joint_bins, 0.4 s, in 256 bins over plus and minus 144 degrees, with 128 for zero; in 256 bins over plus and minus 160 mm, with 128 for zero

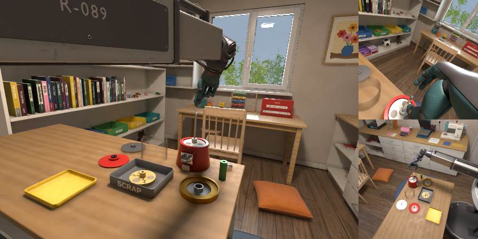R joints 15 94 194 30 -66 -23, 799 -89 280, -4 29 -96, 99 13 0, 41, tips 15 20 122, 24 76 123, 7 76 123, -9 31 77, -18 33 69. Torso joints 701. Base. Camera 82 -237 380, 93 28 -24, 30 -95 4

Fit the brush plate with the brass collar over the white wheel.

131 125 85 131 129 123 117 128 128 128 128 128 128 128 128 128 128 128 128 128 128 128 128 128 128 128
